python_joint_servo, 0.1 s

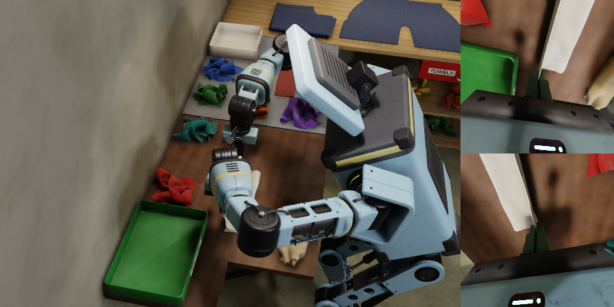R joints 131 26 -101 105 -83 80 -13, 479 -77 86, 1 2 -100, 100 0 1, 2. L joints 132 40 -103 111 -83 81 -21, 481 166 87, 1 -2 -100, -100 0 -1, 2. Torso joints 354. Base. Camera 260 1348 1387, 13 -74 -67, -98 -20 3
right.servo_j([2.285, 0.456, -1.759, 1.828, -1.446, 1.400, -0.219])
right.gripper.move(0.002)
left.servo_j([2.309, 0.699, -1.790, 1.929, -1.455, 1.415, -0.370])
left.gripper.move(0.002)
torso.move(0.354)
base.move(0.000, 0.000, 0.000)

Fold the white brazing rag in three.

right.servo_j([2.284, 0.447, -1.777, 1.805, -1.450, 1.385, -0.234])
right.gripper.move(0.000)
left.servo_j([2.296, 0.690, -1.797, 1.904, -1.469, 1.407, -0.384])
left.gripper.move(0.000)
torso.move(0.353)
